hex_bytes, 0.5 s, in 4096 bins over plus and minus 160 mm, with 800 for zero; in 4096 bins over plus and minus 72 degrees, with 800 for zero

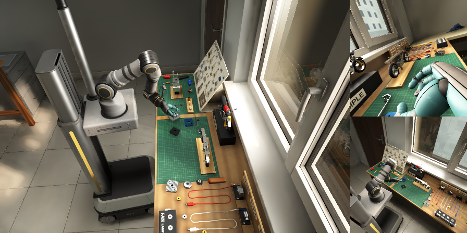R -26 916 1009, 90 42 -10, -7 -9 -99, 18, tips 14 17 90, 14 59 91, 5 36 62. Base. Camera 998, -3 68 73, 100 5 0

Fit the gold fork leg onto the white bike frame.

74B1E85397C2714777C578008008008018198008007FF80D800800800
